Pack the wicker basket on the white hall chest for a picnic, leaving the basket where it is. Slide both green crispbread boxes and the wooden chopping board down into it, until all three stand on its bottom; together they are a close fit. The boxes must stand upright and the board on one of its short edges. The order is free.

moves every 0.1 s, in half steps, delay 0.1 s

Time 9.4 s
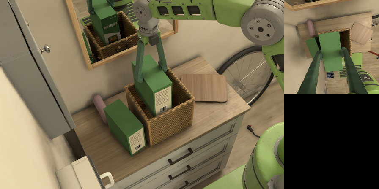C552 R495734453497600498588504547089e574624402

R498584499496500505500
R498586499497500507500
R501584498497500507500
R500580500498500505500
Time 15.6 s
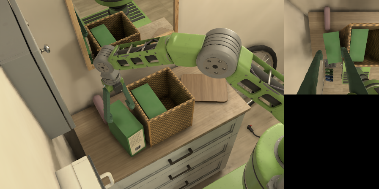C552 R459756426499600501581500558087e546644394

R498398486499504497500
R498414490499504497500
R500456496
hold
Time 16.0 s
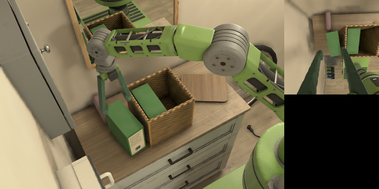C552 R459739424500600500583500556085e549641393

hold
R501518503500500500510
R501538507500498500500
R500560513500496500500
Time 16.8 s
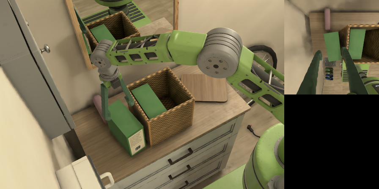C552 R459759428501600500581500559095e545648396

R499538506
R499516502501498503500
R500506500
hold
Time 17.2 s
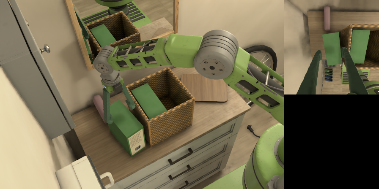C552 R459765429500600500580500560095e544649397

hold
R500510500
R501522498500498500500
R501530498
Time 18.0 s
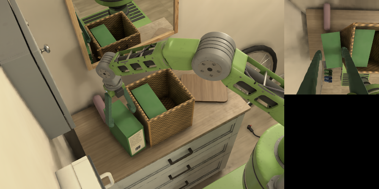C552 R460773429500600500579500561095e543652398

R504520502
R500516500
R500512500
R500506500
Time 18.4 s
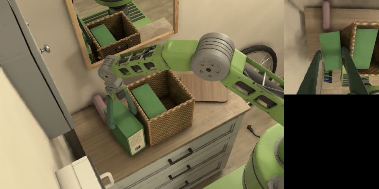C552 R460777429500600500579500561095e542653398

hold
hold
R500500500500500500490
hold
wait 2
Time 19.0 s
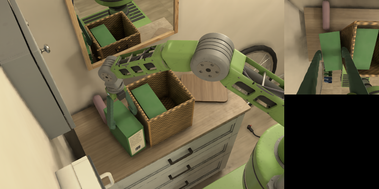C552 R460777429500600500579500561094e542653398

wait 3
R500500500500500500496
hold
hold
R496478498
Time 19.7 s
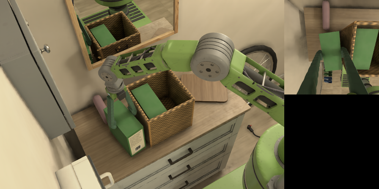C552 R460777429500600500579500561089e542653398

R494452495
R489422491500502500500
R488404488
R485394489500504500500
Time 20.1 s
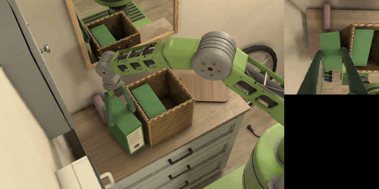C552 R459765428500600500580500560089e544649396

R487394490500504500500
R487394494500504500500
R493394497499504502500
R499394502499504502500
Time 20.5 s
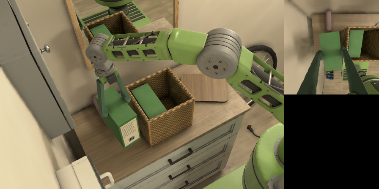C552 R456742426501600500582500558089e546645394

R507394510500506500500
R519402520500506500500
R535412529500506500500
R556428541502506501500
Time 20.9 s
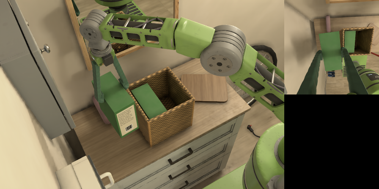C552 R459721429500600499584500554088e550641395

R572448548502506501500
R583470553500506500500
R589486556
R589498556499504497500
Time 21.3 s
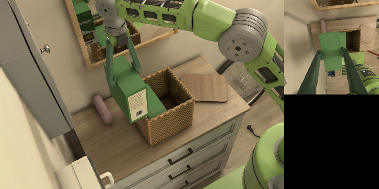C552 R475711440499600500586501550088e565628397

R588502553
R590504554501502498500
R590504552501502498500
R587504551
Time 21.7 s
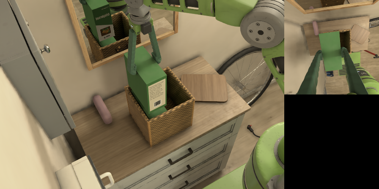C552 R495713452499600500587501549088e577620399

R577504548502502496500
R560504536
R540502523
R519500511
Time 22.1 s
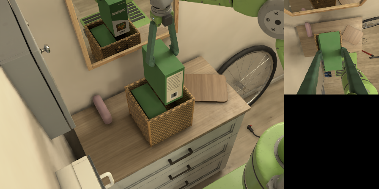C552 R510714461500600500588500548088e584617400

hold
R500496500
hold
hold
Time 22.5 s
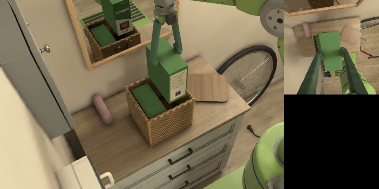C552 R511714462500600500588500548088e585617400

hold
R503516499498500499500
R503534499496500498500
R502548501497500497500
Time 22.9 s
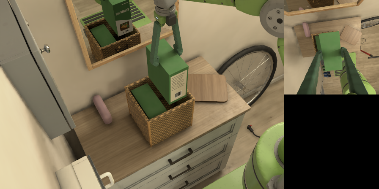C552 R512718461501600499588500548088e584618401

R498554499502500496500
R499560497502500496500
R499564497502500496500
R498576499502500495500
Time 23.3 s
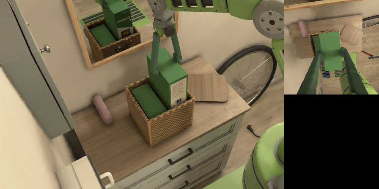C552 R512732461504600500588497548088e580620403

R496586498503500493500
R495590496503500493500
R495590498504500495500
R496586498504498495500
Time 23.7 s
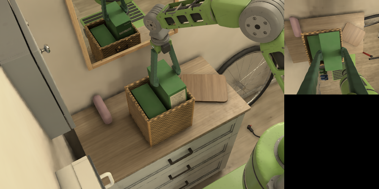C552 R511752461509600503587491548088e572626407

R499578497502500495500
R499562497
R502546501501500498500
R504532502
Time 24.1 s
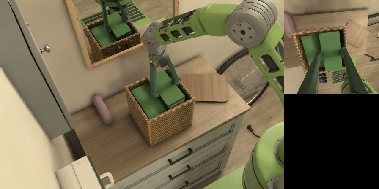C552 R510767461512599504587488548088e566632409

R504526500499500502510
R502512501499500502504
hold
R500502500
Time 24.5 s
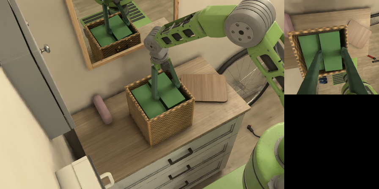C552 R511770461510599504587489548091e566633410

hold
hold
hold
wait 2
R500480500
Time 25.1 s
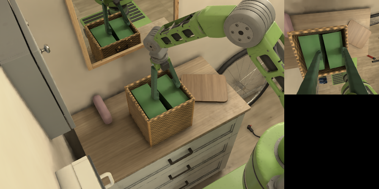C552 R511770461510599504587489548093e566633410

R503460503501498498497
R521454521499492502500
R542464543497484503500
R557476563494476504500
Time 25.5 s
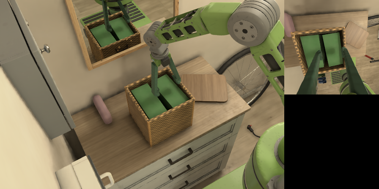C552 R514762464509599504585490552093e572629410

R563486573494472504500
R564492576496470505500
R565496578498470505500
R563508579498470505500
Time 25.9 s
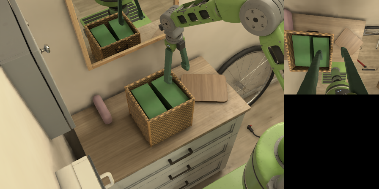C552 R528759480505600501572496569090e581628418

R556522579498468504500
R539546573499468502500
R524570564500470500500
R504586548500470500500
